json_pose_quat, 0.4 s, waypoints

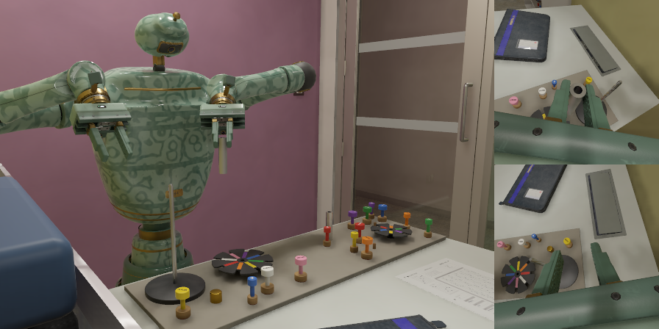R 493 -288 333, 70 5 -71, 9 -100 1, 40. L 507 -39 338, 69 -46 -56, -56 -83 -1, 19. Base. Camera 1327 -560 458, -80 58 -18, 59 81 -1
{"right": {"position": [0.493, -0.288, 0.333], "rotation": [0.011, -0.923, -0.042, -0.381], "gripper": 0.040}, "left": {"position": [0.507, -0.039, 0.338], "rotation": [0.135, 0.843, -0.262, 0.450], "gripper": 0.019}, "base": [0.000, 0.000, 0.000]}

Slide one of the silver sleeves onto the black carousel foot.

{"right": {"rotation": [0.012, -0.923, -0.042, -0.381]}, "left": {"position": [0.518, -0.181, 0.344], "rotation": [0.178, 0.814, -0.337, 0.437], "gripper": 0.017}}
